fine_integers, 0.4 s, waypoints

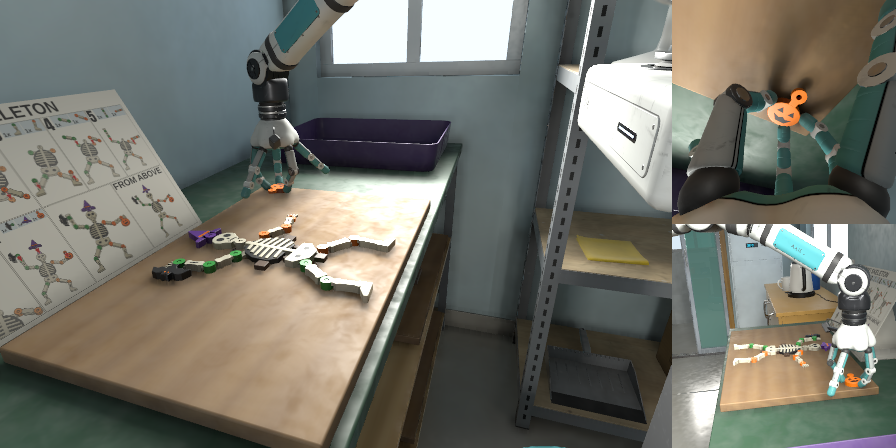R 717 -280 39, 0 0 -100, 90 -43 0, 38, tips 0 -27 147, 113 -36 129, 17 23 147, -15 21 147, -113 -36 129. Base. Camera 270 527 325, 33 -86 -39, -94 -35 -4
71744,-27967,3898,-26549,-16788,40,3840,0,-2710,14731,11273,-3633,12914,1687,2292,14726,-1537,2102,14736,-11316,-3647,12896,0,0,0

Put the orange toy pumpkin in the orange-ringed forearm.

71828,-27965,4516,-26545,-16752,29,2340,0,-2414,14496,10452,-3361,13628,1582,2089,14529,-1340,1906,14512,-10768,-3530,13432,3,1,1
